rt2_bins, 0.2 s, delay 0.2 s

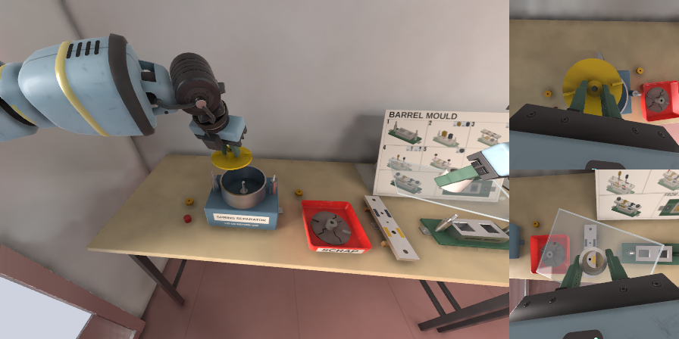R 514 -415 221, 46 7 -88, 18 -98 2, 41. L 612 85 218, 45 -13 -88, -29 -96 -1, 25. Base. Head 2 39. Camera 223 3 467, 78 3 -63, 4 -100 0

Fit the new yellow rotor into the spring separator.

0 128 128 128 128 128 128 182 124 124 109 127 128 124 255 128 128 128 128 128
